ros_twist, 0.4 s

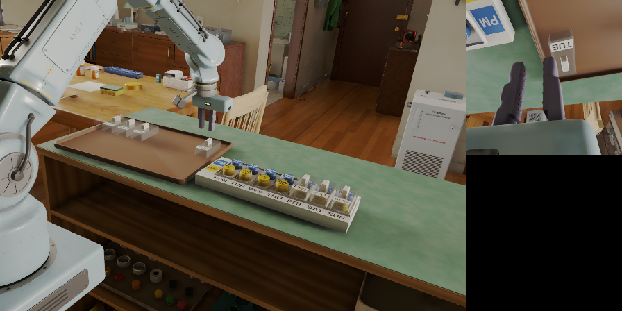R 637 -36 120, 6 0 -100, -1 100 0, 20. Base. Camera -247 -546 469, 83 39 -39, 45 -89 8

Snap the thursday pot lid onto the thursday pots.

twist: {linear: {x: 0.032, y: 0.237, z: -0.001}, angular: {x: 0.00, y: -0.06, z: 0.04}}
gripper: {position: 0.020}
cmd_vel: {linear: {x: 0.000, y: 0.000}, angular: {z: 0.000}}
